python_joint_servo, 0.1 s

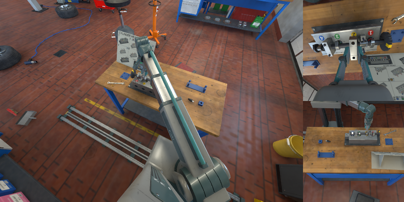R joints -48 101 124 124 0 -102 51, 510 517 207, -1 0 -100, 5 100 0, 20. Torso joints 654. Base. Head 27 60. Camera 15 201 777, 45 23 -87, 46 -89 0
arm.servo_j([-0.843, 1.771, 0.124, 0.124, 0.002, -1.777, 0.895])
arm.gripper.move(0.020)
torso.move(0.654)
base.move(0.000, 0.000, 0.000)
head.move(0.474, 1.046)

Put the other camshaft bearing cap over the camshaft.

arm.servo_j([-0.856, 1.749, 0.140, 0.140, 0.000, -1.749, 0.842])
arm.gripper.move(0.010)
head.move(0.473, 1.046)
